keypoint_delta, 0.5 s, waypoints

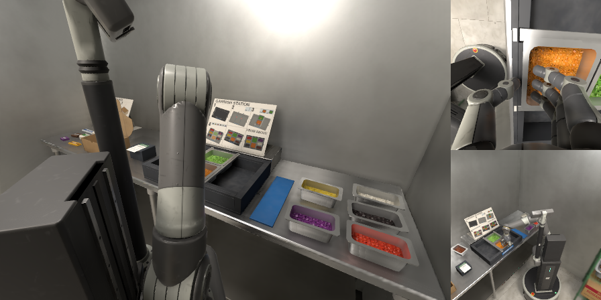R -166 461 803, 3 100 5, 50 -6 87, 23, tips 0 -24 176, 30 22 178, 0 22 178, -30 22 178. Base. Camera 572, 0 40 92, 100 -1 0

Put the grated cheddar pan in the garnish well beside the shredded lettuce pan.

R501476500498501496502500504t500498500i500502500m500502500r500501500 B500500500
